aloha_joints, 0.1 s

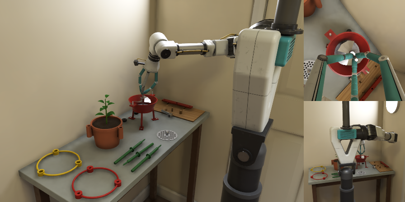R joints 62 60 -70 113 56 -81 124, 620 -332 999, 34 -7 -94, 27 -95 17, 5, tips 0 -9 198, 8 4 199, -7 5 199. Torso joints 466. Base. Camera -114 751 1488, 49 -78 -38, -84 -54 2
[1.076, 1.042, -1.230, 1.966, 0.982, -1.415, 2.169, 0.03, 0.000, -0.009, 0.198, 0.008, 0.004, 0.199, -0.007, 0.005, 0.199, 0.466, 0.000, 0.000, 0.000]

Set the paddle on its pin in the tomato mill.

[1.098, 1.015, -1.225, 1.919, 1.046, -1.456, 2.132, 0.00, 0.000, 0.001, 0.195, -0.006, -0.004, 0.193, 0.006, -0.004, 0.193, 0.466, 0.000, 0.000, 0.000]
